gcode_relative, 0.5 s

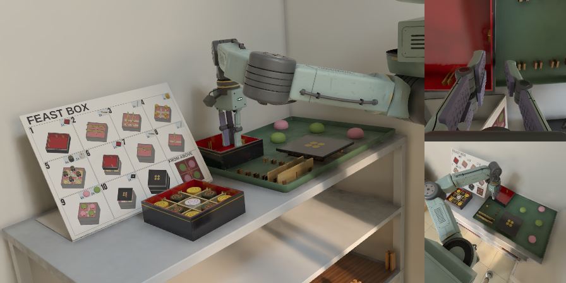R 693 121 89, 0 0 -100, -100 9 0, 24. Base. Camera -222 1027 458, 71 -64 -28, -69 -72 -10

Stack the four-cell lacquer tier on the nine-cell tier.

G91 G1 X1.8 Y-0.7 Z-36.8
